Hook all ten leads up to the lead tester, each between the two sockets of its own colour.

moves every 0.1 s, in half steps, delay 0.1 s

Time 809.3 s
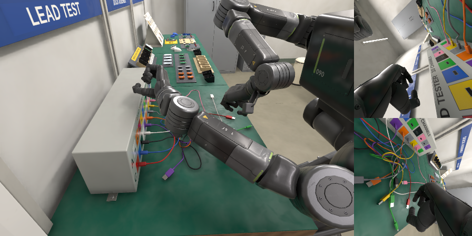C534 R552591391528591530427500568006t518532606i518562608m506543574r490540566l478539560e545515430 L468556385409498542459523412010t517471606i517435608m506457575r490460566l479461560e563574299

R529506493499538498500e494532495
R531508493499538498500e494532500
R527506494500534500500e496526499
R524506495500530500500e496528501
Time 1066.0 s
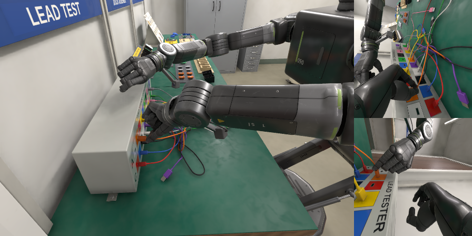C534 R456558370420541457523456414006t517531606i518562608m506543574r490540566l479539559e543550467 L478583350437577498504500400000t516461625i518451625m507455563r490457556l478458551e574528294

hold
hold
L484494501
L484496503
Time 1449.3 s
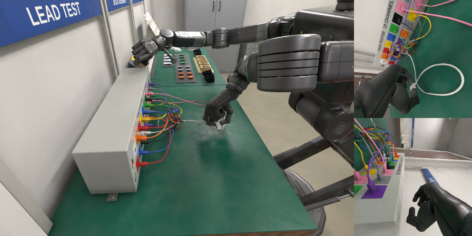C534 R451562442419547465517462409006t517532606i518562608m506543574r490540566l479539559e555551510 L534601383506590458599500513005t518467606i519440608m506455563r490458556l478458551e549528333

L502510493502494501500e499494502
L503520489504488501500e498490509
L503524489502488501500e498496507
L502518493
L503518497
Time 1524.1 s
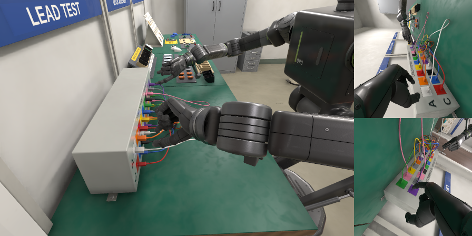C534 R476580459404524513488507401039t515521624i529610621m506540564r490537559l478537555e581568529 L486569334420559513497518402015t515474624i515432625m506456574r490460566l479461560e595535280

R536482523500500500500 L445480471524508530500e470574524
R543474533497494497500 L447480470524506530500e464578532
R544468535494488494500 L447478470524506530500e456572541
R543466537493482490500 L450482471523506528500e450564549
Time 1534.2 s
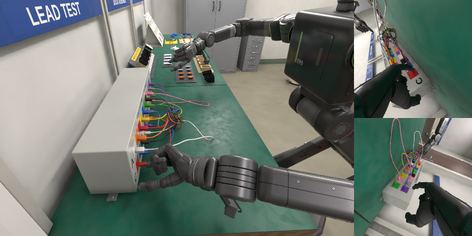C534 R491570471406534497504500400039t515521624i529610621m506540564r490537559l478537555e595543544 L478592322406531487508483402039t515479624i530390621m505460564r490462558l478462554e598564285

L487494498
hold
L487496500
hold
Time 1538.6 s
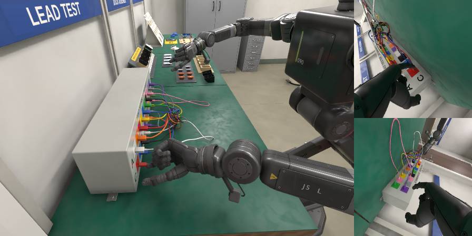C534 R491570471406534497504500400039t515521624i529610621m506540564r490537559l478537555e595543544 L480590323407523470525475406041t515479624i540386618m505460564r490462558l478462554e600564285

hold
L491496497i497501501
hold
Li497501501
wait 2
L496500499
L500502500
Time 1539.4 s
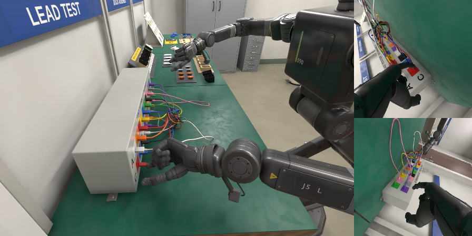C534 R491570471406534497504500400039t515521624i529610621m506540564r490537559l478537555e595543544 L479589322408523469525475406042t515479624i542384617m505460564r490462558l478462554e600564285

L502504501
L505506503
L507506502
L507506504i499500500
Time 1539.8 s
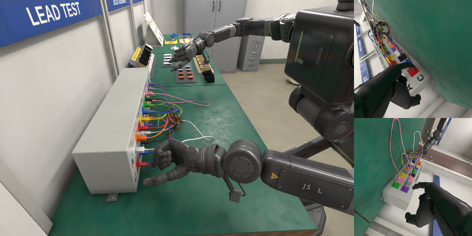C534 R491570471406534497504500400039t515521624i529610621m506540564r490537559l478537555e595543544 L480590323408522469526476407041t515479624i539386618m505460564r490462558l478462554e601565285

L511506503
L513504502
L516502499
L520496496
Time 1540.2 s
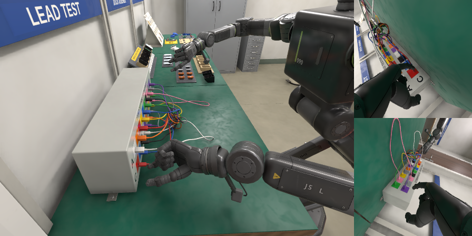C534 R491570471406534497504500400039t515521624i529610621m506540564r490537559l478537555e595543544 L482591323408521468527476407039t515479624i536389620m505460564r490462558l478462554e603567285

L520488492
L517484488
L510486493
hold
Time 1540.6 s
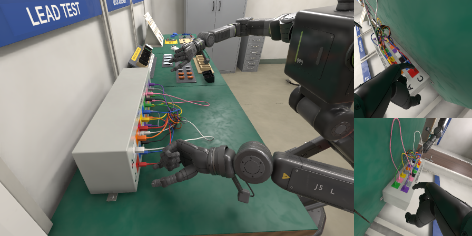C534 R491570471406534496504500400039t515521624i529610621m506540564r490537559l478537555e595543544 L485590322408521468527476407041t515479624i538387619m505460564r490462558l478462554e606565283

hold
hold
hold
L506492494499496502500
L510486486495492504500
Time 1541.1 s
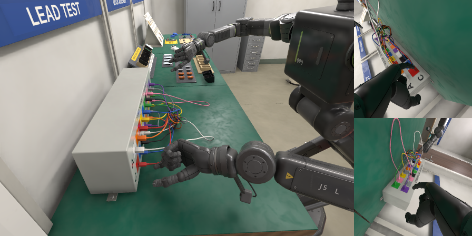C534 R491570471406534497504500400039t515521624i529610621m506540564r490537559l478537555e595543544 L486589321408521468527476407041t515479624i538387619m505460564r490462558l478462554e606565283

L514484485490488503500
L515484487490486503500
L511490495494490502500
hold
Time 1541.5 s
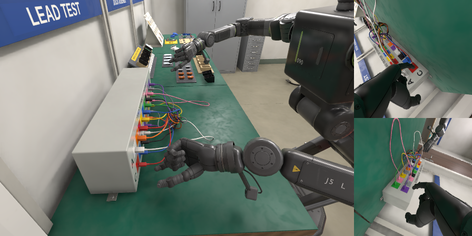C534 R491570471406534497504500400039t515521624i529610621m506540564r490537559l478537555e595543544 L488586318410517459535471411041t515479624i538387619m505460564r490462558l478462554e609568284

L502498499498498501500
hold
L500498500
hold
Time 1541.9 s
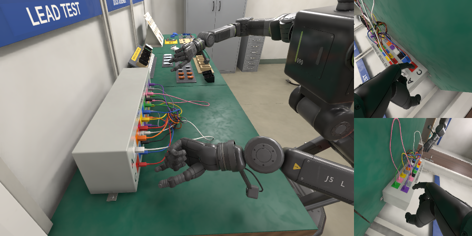C534 R491570471406534497504500400039t515521624i529610621m506540564r490537559l478537555e595543544 L489586318411517458536470412041t515479624i538387619m505460564r490462558l478462554e609569284

hold
L502498499
Li490504504
Li484508505
Li486508505
Li493502501
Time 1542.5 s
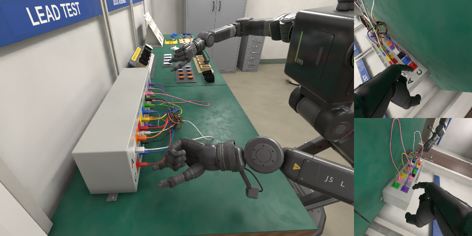C534 R491570471406534497504500400039t515521624i529610621m506540564r490537559l478537555e595543544 L489586318411517458536470412039t515479624i528390622m505460564r490462558l478462554e609569284

Li498498500
hold
hold
hold
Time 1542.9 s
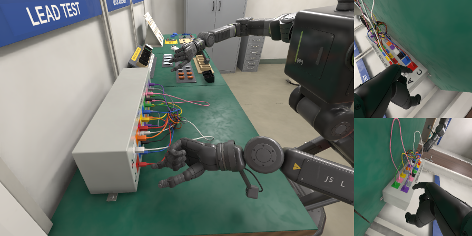C534 R491570471406534497504500400039t515521624i529610621m506540564r490537559l478537555e595543544 L489586318411517458536470412038t515479624i521392623m505460564r490462558l478462554e609569284

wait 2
L501510510
L498524520
L493528525
L490524524
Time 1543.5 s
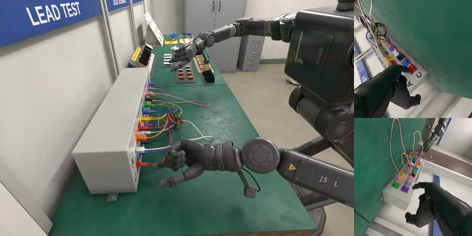C534 R491570471406534497504500400039t515521624i529610621m506540564r490537559l478537555e595543544 L488589320411517458536470412038t515479624i522391623m505460564r490462558l478462554e609571286

L489516520
L488510516
L488504508
L489502503
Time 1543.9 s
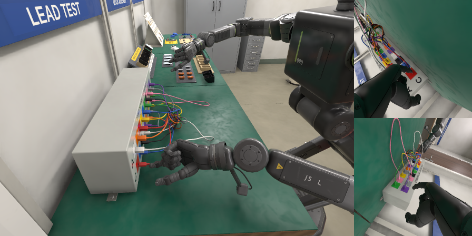C534 R491570471406534497504500400039t515521624i529610621m506540564r490537559l478537555e595543544 L486593324411517458536470412038t515479624i522391623m505460564r490462558l478462554e606576289

L490500501
L492498500
R502498499 L492496500
L491496498
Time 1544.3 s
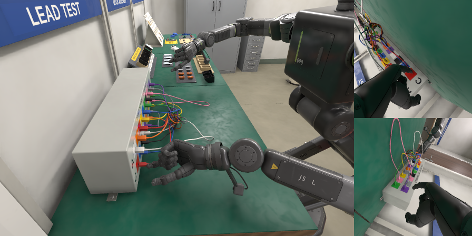C534 R491570471406534496504500400039t515521624i529610621m506540564r490537559l478537555e595543544 L484593324411517458536470412038t515479624i522392623m505460564r490462558l478462554e604576290

L491496497i499501500
L491494497i498503501
L491494497501498502500i497506502
L491496497i496511503
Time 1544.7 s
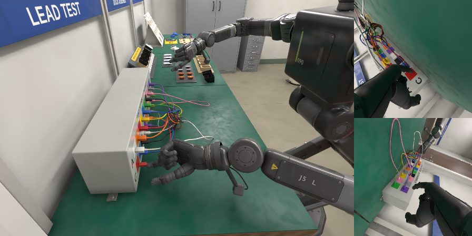C534 R491570471406534496504500400039t515521624i529610621m506540564r490537559l478537555e595543544 L484593324410518459535470411038t515479624i522392623m505460564r490462558l478462554e604575290

Li495511503
Li496511503
Li498509502
Li501501501
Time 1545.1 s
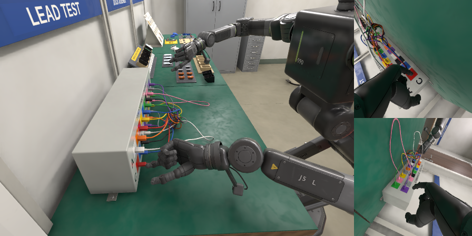C534 R491570471406534497504500400039t515521624i529610621m506540564r490537559l478537555e595543544 L483593325410518460534471411033t515479624i518401626m505460564r490462558l478462554e603575289

Li503494498
Li503488497
Li502490497
Li501491497
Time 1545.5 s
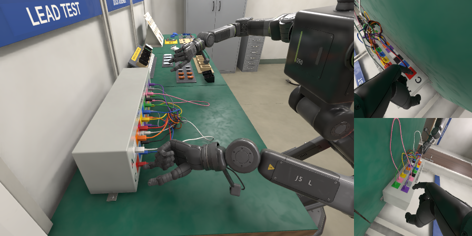C534 R490570471406534497504500400039t515521624i529610621m506540564r490537559l478537555e595543544 L482592324411517458536471411035t515478624i521397625m505460564r490462558l478462554e603576290

Li501490496
L507498502i501488495
L511498503i502486494
L516498506i502485493
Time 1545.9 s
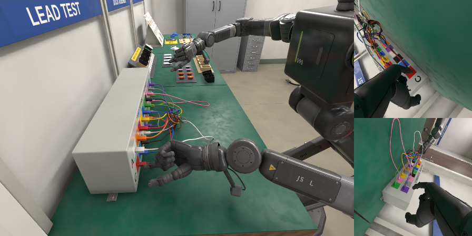C534 R491570471406534497504500400039t515521624i529610621m506540564r490537559l478537555e595543544 L482592323411516457537471412037t515479624i521393624m505460564r490462558l478462554e603576290

L519498507i502486493
L521498508
L521498508i499494497
Li499501501
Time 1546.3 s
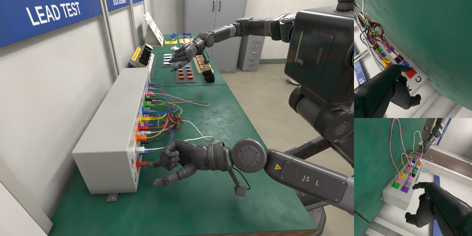C534 R491570471406534497504500400039t515521624i529610621m506540564r490537559l478537555e595543544 L485592323411516457537471412041t515479624i523385620m505460564r490462558l478462554e605576289

Li499504502
Li499504502
hold
hold
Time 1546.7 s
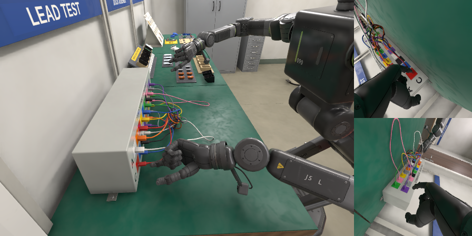C534 R491570471406534497504500400039t515521624i529610621m506540564r490537559l478537555e595543544 L486592324411517458536471412039t515479624i521390623m505460564r490462558l478462554e606576289

L502498499
hold
hold
L498500499502508499500
L494502495504516499500
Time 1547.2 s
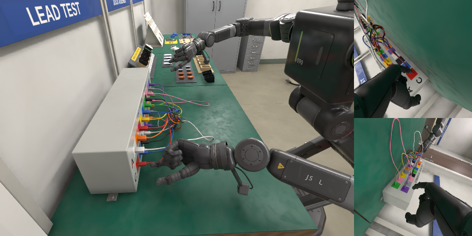C534 R491570471406534497504500400039t515521624i529610621m506540564r490537559l478537555e595543544 L487592324411517459536471411038t515479624i521391623m505460564r490462558l478462554e607576289

L492502494506520498500
L492502494506518498500
L491502497506518498500
L490500495506514498500
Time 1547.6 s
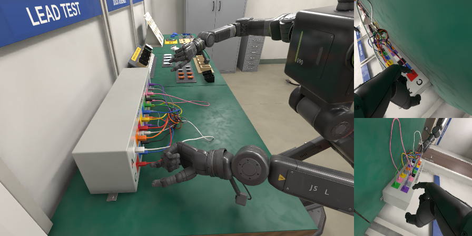C534 R491570471406534497504500400039t515521624i529610621m506540564r490537559l478537555e595543544 L485593324406519471524474407038t515479624i521392623m505460564r490462558l478462554e605567285

L491498492504508499500
L491498497
L492500500
L492498502
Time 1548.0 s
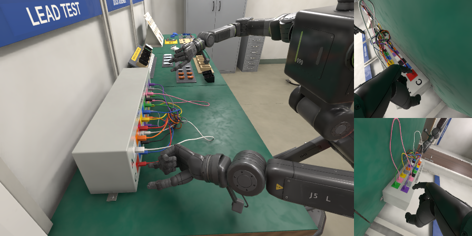C534 R491570471406534497504500400039t515521624i529610621m506540564r490537559l478537555e595543544 L482593323405520476519476405038t515479624i521391623m505460564r490462558l478462554e602558282

L494498502
L494496502
L496498499
L496496499
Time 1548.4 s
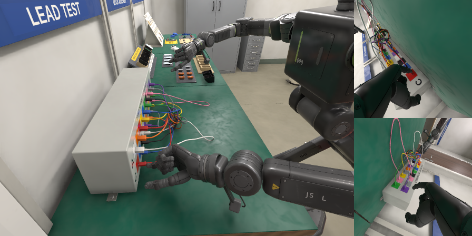C534 R491570471406534497504500400039t515521624i529610621m506540564r490537559l478537555e595543544 L481594323405520476519476405038t515479624i521392623m505460564r490462558l478462554e600558283

L496496499i500499500
hold
hold
Li500498499
Li499497499
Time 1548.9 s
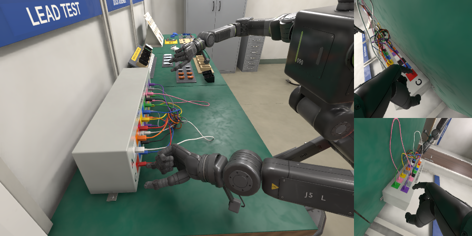C534 R491570471406534497504500400039t515521624i529610621m506540564r490537559l478537555e595543544 L481593323405521477518475405038t515479624i522392624m505460564r490462558l478462554e599557282

Li499496498
Li498495498
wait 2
L494498500
L492496500i499499499
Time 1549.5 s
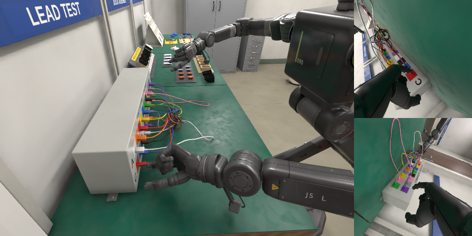C534 R491570471406534497504500400039t515521624i529610621m506540564r490537559l478537555e595543544 L481594323405521476518475405039t515479624i521390623m505460564r490462558l478462554e599557282

L492496500i499501500
L489494499i500503501
Li500510504
L489496497i500511504
